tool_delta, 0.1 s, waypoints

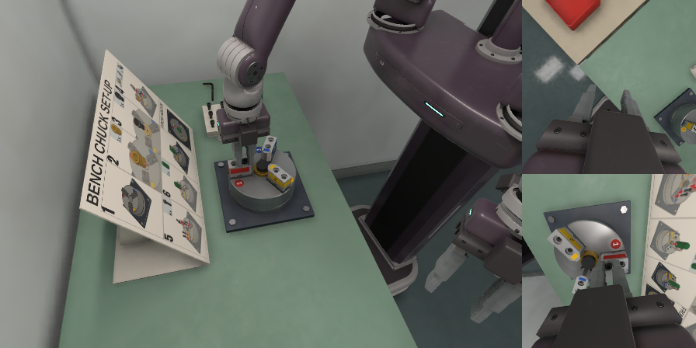R -19 494 453, 1 100 0, -96 1 -29, 17. L 267 395 132, -22 94 -27, -78 -1 63, 48. Base. Camera 624, 3 77 63, 100 -4 0

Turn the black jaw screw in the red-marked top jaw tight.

R500499501499500414500 L500500500500500501500 B499500500
